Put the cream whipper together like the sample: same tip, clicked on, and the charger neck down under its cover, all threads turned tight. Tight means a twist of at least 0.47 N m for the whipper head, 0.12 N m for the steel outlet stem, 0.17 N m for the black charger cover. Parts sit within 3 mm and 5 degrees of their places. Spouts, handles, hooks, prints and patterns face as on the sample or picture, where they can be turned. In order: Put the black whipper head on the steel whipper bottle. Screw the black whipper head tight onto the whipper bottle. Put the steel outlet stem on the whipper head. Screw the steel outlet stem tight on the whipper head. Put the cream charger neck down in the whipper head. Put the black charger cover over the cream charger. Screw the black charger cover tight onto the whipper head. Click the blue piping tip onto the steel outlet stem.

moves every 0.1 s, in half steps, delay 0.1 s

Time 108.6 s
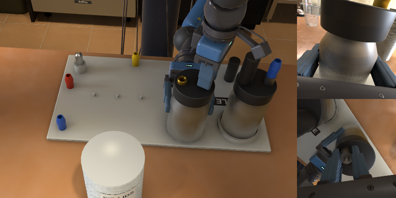C550 R537639381500600500443500418023e503578453 L531662379496508400400500504091e567649509

R501500502500526500500
hold
hold
R502500499500500500511
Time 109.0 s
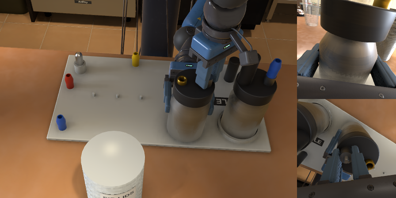C550 R537639381500600500422500438023e503579453 L531662379496508400400500504091e567649509

hold
hold
hold
hold
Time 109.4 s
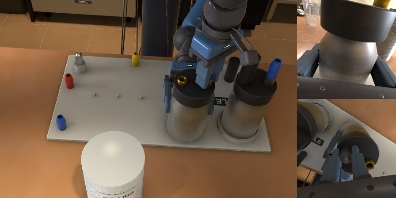C550 R537639381500600500422500438023e503579453 L531662379496508400400500504091e567649509

R500500500
hold
hold
hold
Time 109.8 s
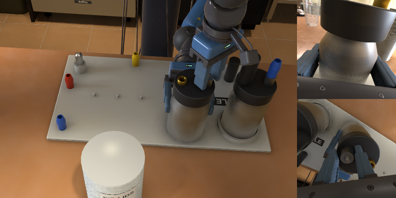C550 R537639381500600500422500438034e503580454 L531662379496508400400500504091e567649509

hold
R500500500500452500500
R500500500500402500500
R500502500500386500500
R501500497500386500500
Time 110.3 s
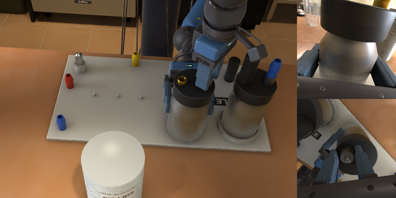C550 R537639381500600500449500414034e503580454 L531662379496508400400500504091e567649509

R501500497500384500500
R500500500500384500500
R500502500500384500500
R500500500500384500467
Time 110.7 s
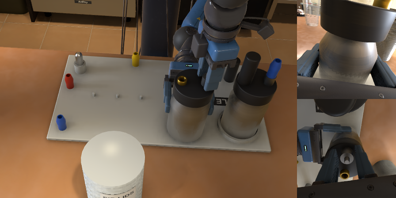C550 R537639381500600500533500406034e504579453 L531662379497508400400500503091e567649509

R499500498500384500500
R500502500500392500500
R500500500500434500500
R500500500500484500500
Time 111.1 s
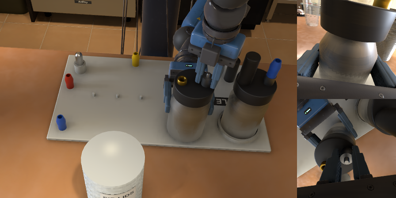C550 R537639381500600500593500463023e504579453 L531662379497508400400500503091e567649509

R500500500500544500500
R500500500500592500500
R500500500500612500500
R499500498500618500500
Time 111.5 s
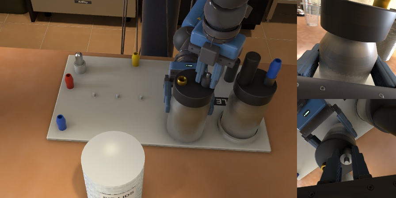C550 R537639381500600500581500442023e504579454 L531662379496508400400500504091e567649509

R497500499500618500500
R497500499502618499500
R497500499502618499500
R498500501500618500500
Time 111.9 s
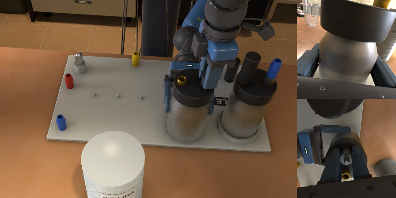C550 R538639381500600500507500400023e504579453 L531662379496508400400500504091e567649509

R500500500501618502500
R501500502503610501500
R501500502500570500500
hold
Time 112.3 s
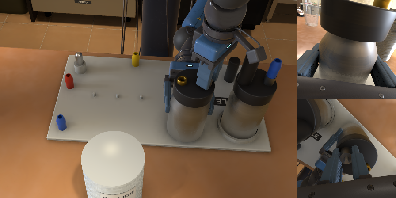C550 R537639381500600500429500429023e504577453 L531662379496508400400500504091e567649509

hold
hold
R502500499502502499511
hold
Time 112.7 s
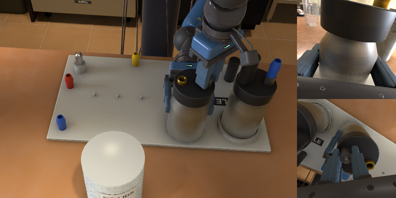C550 R537639381500600500422500437023e504579454 L531662379496508400400500504091e567649509

hold
hold
hold
R500500500
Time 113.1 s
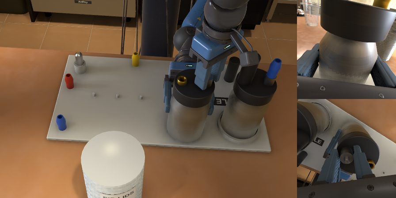C550 R537639381500600500422500438034e504577453 L531662379496508400400500504091e567649509

hold
hold
R500488500
R500472500498498501500
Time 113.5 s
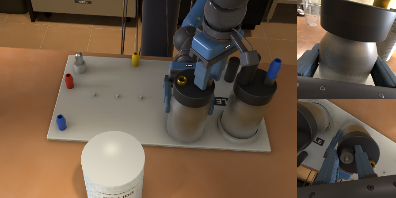C550 R537639381500600500422500438034e504578453 L531662379496508400400500504091e567649509

R492462502496484500500
R484462508495470498500
R471476514490460498500
R462494518487452500500
